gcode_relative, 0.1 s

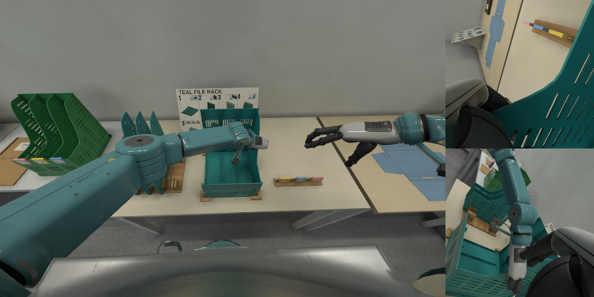R 348 -309 340, 10 15 -98, 48 86 18, 96, tips 15 -12 123, 21 106 124, 4 106 125. L 532 -163 140, 52 1 -86, 1 100 2, 17, tips 15 -31 125, 20 -63 126, 4 -63 125. Base. Camera 118 -3 680, 60 -2 -80, -4 -100 0

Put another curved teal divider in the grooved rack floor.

T2 G91 G1 X-5.0 Y0.2 Z7.0 A0.0 B0.0 C0.0 S17.6
T2 M100 (index) 1.6 0.5 0.0
